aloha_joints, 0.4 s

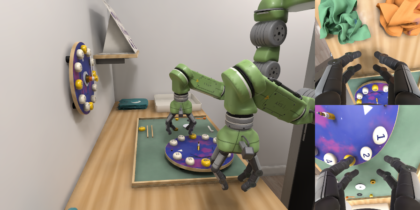R joints -20 -2 55 60 97 163 131, 495 -87 81, -3 -17 -99, 99 -15 0, 72, tips 18 -40 147, 18 47 148, -18 31 146, -18 -31 147. L joints 22 -26 85 58 112 157 -100, 433 339 122, 0 0 -100, 98 -18 0, 29, tips 19 23 147, 18 -23 146, -18 -23 146, -18 22 146. Torso joints 695. Base. Camera 643 784 463, -5 -96 -29, -100 6 -2
[0.384, -0.458, 1.477, 1.008, 1.958, 2.743, -1.748, 0.23, 0.019, 0.023, 0.147, 0.018, -0.023, 0.146, -0.018, -0.023, 0.146, -0.018, 0.022, 0.146, -0.346, -0.030, 0.959, 1.051, 1.697, 2.842, 2.287, 0.57, 0.018, -0.040, 0.147, 0.018, 0.047, 0.148, -0.018, 0.031, 0.146, -0.018, -0.031, 0.147, 0.695, 0.000, 0.000, 0.000]

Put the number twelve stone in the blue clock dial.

[0.385, -0.459, 1.474, 1.011, 1.960, 2.741, -1.747, 0.23, 0.019, 0.022, 0.146, 0.018, -0.023, 0.147, -0.018, -0.023, 0.147, -0.018, 0.022, 0.146, -0.266, 0.065, 0.843, 1.072, 1.866, 2.517, 1.936, 0.44, 0.018, -0.035, 0.146, 0.018, 0.035, 0.147, -0.018, 0.036, 0.146, -0.018, -0.036, 0.146, 0.696, 0.000, 0.000, 0.000]
